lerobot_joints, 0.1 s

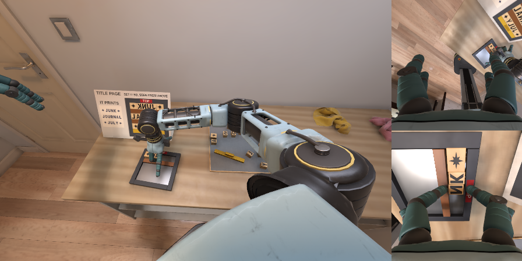R joints 62 32 -79 93 66 -87 104, 471 -112 34, 0 0 -100, 71 -71 0, 32, tips 19 -24 131, 19 24 131, -19 94 114, -19 -94 114. L joints 128 18 -122 56 -51 97 -60, 564 170 381, 0 0 -100, 0 -100 0, 112, tips 19 66 131, 19 -66 131, -19 -66 131, -19 66 131. Torso joints 705. Base. Head -36 50. Camera 117 -45 601, 52 -38 -77, -59 -81 0
{"right_j1.pos": 62.2, "right_j2.pos": 32.2, "right_j3.pos": -78.9, "right_j4.pos": 93.1, "right_j5.pos": 66.5, "right_j6.pos": -86.9, "right_j7.pos": 104.4, "right_grip.pos": 29, "right_thumb_x.pos": 18.6, "right_thumb_y.pos": -24.1, "right_thumb_z.pos": 131.0, "right_index_x.pos": 18.6, "right_index_y.pos": 24.4, "right_index_z.pos": 131.2, "right_middle_x.pos": -18.6, "right_middle_y.pos": 94.0, "right_middle_z.pos": 113.5, "right_ring_x.pos": -18.6, "right_ring_y.pos": -94.0, "right_ring_z.pos": 113.5, "left_j1.pos": 128.5, "left_j2.pos": 18.1, "left_j3.pos": -122.2, "left_j4.pos": 55.8, "left_j5.pos": -50.6, "left_j6.pos": 97.0, "left_j7.pos": -60.4, "left_grip.pos": 100, "left_thumb_x.pos": 18.6, "left_thumb_y.pos": 66.1, "left_thumb_z.pos": 131.0, "left_index_x.pos": 18.6, "left_index_y.pos": -66.1, "left_index_z.pos": 131.0, "left_middle_x.pos": -18.6, "left_middle_y.pos": -66.1, "left_middle_z.pos": 131.0, "left_ring_x.pos": -18.6, "left_ring_y.pos": 66.1, "left_ring_z.pos": 131.0, "t1.pos": 705.4, "forward.pos": 0.0, "left.pos": 0.0, "turn_left.pos": 0.0, "pan.pos": -36.0, "tilt.pos": 50.0}

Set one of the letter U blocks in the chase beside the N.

{"right_j1.pos": 63.3, "right_j2.pos": 32.9, "right_j3.pos": -78.3, "right_j4.pos": 94.5, "right_j5.pos": 67.6, "right_j6.pos": -88.4, "right_j7.pos": 104.5, "right_grip.pos": 29, "right_thumb_x.pos": 18.6, "right_thumb_y.pos": -23.9, "right_thumb_z.pos": 131.0, "right_index_x.pos": 18.6, "right_index_y.pos": 24.6, "right_index_z.pos": 131.6, "right_middle_x.pos": -18.6, "right_middle_y.pos": 94.2, "right_middle_z.pos": 113.3, "right_ring_x.pos": -18.6, "right_ring_y.pos": -94.2, "right_ring_z.pos": 113.3, "left_j1.pos": 128.5, "left_j2.pos": 18.2, "left_j3.pos": -122.2, "left_j4.pos": 55.9, "left_j5.pos": -50.6, "left_j6.pos": 97.0, "left_j7.pos": -60.3, "left_grip.pos": 100, "left_thumb_x.pos": 18.6, "left_thumb_y.pos": 66.1, "left_thumb_z.pos": 131.0, "left_index_x.pos": 18.6, "left_index_y.pos": -66.1, "left_index_z.pos": 131.0, "left_middle_x.pos": -18.6, "left_middle_y.pos": -66.1, "left_middle_z.pos": 131.0, "left_ring_x.pos": -18.6, "left_ring_y.pos": 66.1, "left_ring_z.pos": 131.0, "t1.pos": 705.6, "forward.pos": 0.0, "left.pos": -0.1, "turn_left.pos": 0.0, "pan.pos": -36.0, "tilt.pos": 50.0}
